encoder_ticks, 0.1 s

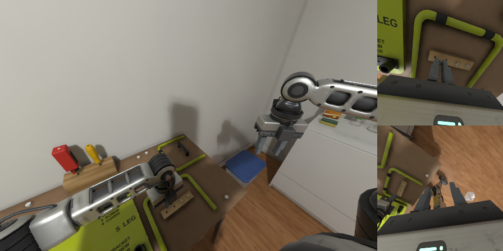R joints 66 101 -58 128 99 -94 59, 279 -400 265, 0 0 -100, -52 -85 -1, 46. L joints 58 2 -84 87 -123 92 -84, 363 -69 61, 1 0 -100, 24 -97 0, 8. Torso joints 470. Base. Head -26 34. Camera 120 -39 563, 75 -36 -55, -43 -90 0
2800,3202,1391,3501,3176,980,2724,46,2709,2073,1095,3036,651,3100,1093,8,470,0,0,2048,1758,2430

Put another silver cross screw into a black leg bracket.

2801,3202,1393,3501,3177,978,2724,46,2689,2190,1141,3144,655,3133,1166,0,469,0,0,2048,1758,2430
